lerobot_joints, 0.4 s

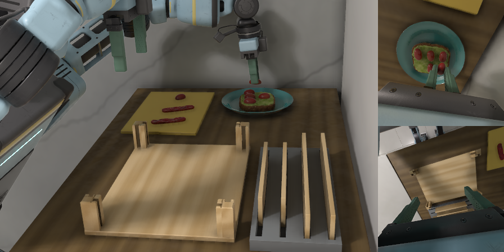R joints 167 -1 -76 65 -57 115 -102, 430 45 293, 0 0 -100, 0 100 0, 110. L joints -9 129 30 55 126 -81 -11, 594 582 72, 11 -1 -99, -1 100 -1, 17. Torso joints 225. Base. Camera 765 -873 557, -23 89 -39, 97 22 -6
{"right_j1.pos": 166.7, "right_j2.pos": -1.3, "right_j3.pos": -76.1, "right_j4.pos": 64.7, "right_j5.pos": -57.2, "right_j6.pos": 115.2, "right_j7.pos": -101.6, "right_grip.pos": 100, "left_j1.pos": -8.6, "left_j2.pos": 129.0, "left_j3.pos": 29.9, "left_j4.pos": 54.7, "left_j5.pos": 126.1, "left_j6.pos": -81.5, "left_j7.pos": -10.5, "left_grip.pos": 16, "t1.pos": 225.1, "forward.pos": 0.0, "left.pos": 0.0, "turn_left.pos": 0.0}

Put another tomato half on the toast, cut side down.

{"right_j1.pos": 166.6, "right_j2.pos": -1.3, "right_j3.pos": -76.0, "right_j4.pos": 64.7, "right_j5.pos": -57.1, "right_j6.pos": 115.2, "right_j7.pos": -101.6, "right_grip.pos": 100, "left_j1.pos": -15.2, "left_j2.pos": 132.5, "left_j3.pos": 31.4, "left_j4.pos": 46.6, "left_j5.pos": 128.9, "left_j6.pos": -80.6, "left_j7.pos": -6.8, "left_grip.pos": 15, "t1.pos": 225.1, "forward.pos": 0.0, "left.pos": 0.0, "turn_left.pos": 0.0}
